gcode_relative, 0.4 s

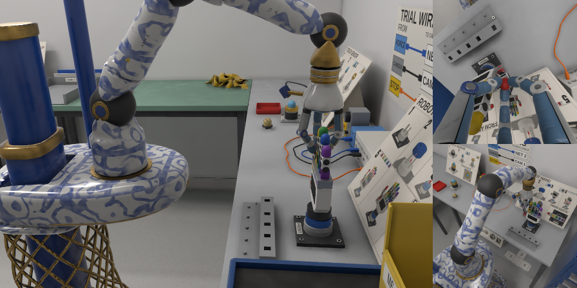R 551 -88 979, -2 -1 -100, 89 45 -3, 12, tips 0 -14 146, 12 7 146, -12 6 146. Base. Camera 378 -903 1311, -7 93 -37, 100 6 -4

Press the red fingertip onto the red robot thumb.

G91 G1 X-0.3 Y1.3 Z-12.1 A0.0 B0.0 C0.0 S0.0
